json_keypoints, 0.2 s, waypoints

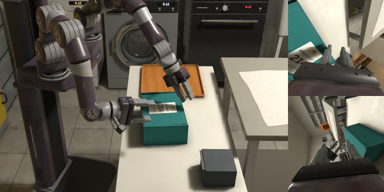R 491 -294 186, 82 53 -21, -21 -7 -98, 60. L 603 -102 145, 52 -14 -84, 82 -20 54, 29. Base. Camera 777 -1438 986, -22 82 -53, 97 26 0
{"right": {"points": [392.3, -357.4, 210.7, 499.0, -291.0, 224.5, 482.7, -296.4, 146.6]}, "left": {"points": [540.3, -84.9, 246.5, 622.9, -106.8, 158.7, 582.5, -96.7, 132.1]}, "base": [0.0, 0.0, 0.000]}

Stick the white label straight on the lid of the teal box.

{"right": {"points": [392.6, -357.1, 212.1, 499.5, -290.7, 224.5, 482.4, -296.6, 146.8]}, "left": {"points": [517.1, -73.5, 292.1, 609.3, -97.9, 210.4, 548.5, -82.8, 170.9]}, "base": [-0.1, 0.5, 0.001]}
